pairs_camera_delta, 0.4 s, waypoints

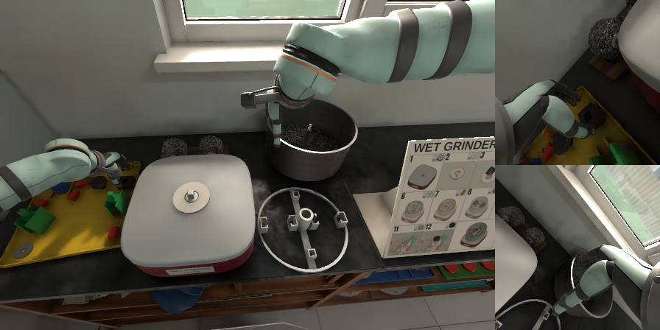R 54 -82 455, -1 66 75, -8 -75 66, 81, tips 13 -10 103, 18 89 104, 3 90 105. L -375 33 643, -1 66 75, 11 75 -65, 50, tips 13 -8 105, 18 -71 106, 4 -71 105. Base. Camera 560, 1 -66 -75

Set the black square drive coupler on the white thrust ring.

R: position x=+0 y=+0 z=+0 | L: position x=-1 y=+16 z=+17 rotation rx=+0.4 ry=+0.4 rz=+0.3 grip=+1 thumb thumb_x=+0 thumb_y=+0 thumb_z=+0 index index_x=+0 index_y=+1 index_z=+0 middle middle_x=+0 middle_y=+0 middle_z=+0 | base forward=+0 left=+0 turn_left=+0.0
